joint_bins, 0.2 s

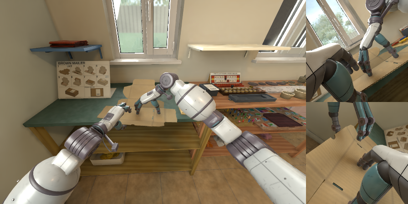R joints 94 25 -45 89 75 -81 -39, 818 -3 20, 15 0 -99, 9 100 2, 117, tips 21 -11 152, 30 126 154, 6 126 154. L joints 51 36 -21 132 11 -51 31, 728 122 48, 65 -22 -73, -69 23 -69, 66, tips 22 -14 153, 30 -100 154, 6 -101 155. Torso joints 274. Base. Head -3 33. Camera 266 -5 444, 84 -4 -54, -5 -100 0

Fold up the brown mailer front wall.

128 128 128 128 128 128 128 219 128 130 128 128 128 128 128 128 128 143 123 125 127 131 103 128 139 128 128 128 128 128 128 128 128 128 128 128 128 128 128 128
